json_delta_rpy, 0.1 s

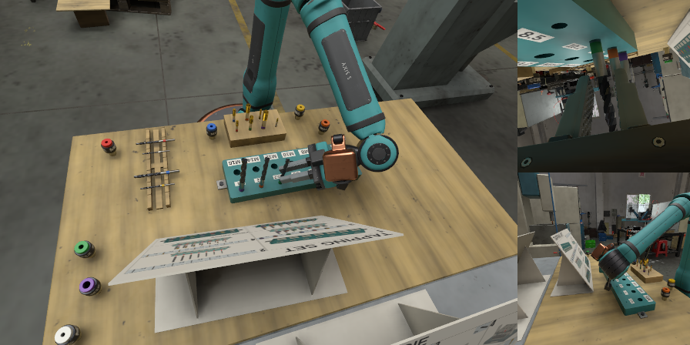R 476 -154 72, -38 -80 -47, 90 -43 0, 22. Camera 751 -438 627, -46 33 -83, 45 89 11

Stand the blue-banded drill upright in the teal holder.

{"arm": {"position": {"x": 1.0, "y": 1.4, "z": 1.0}}}
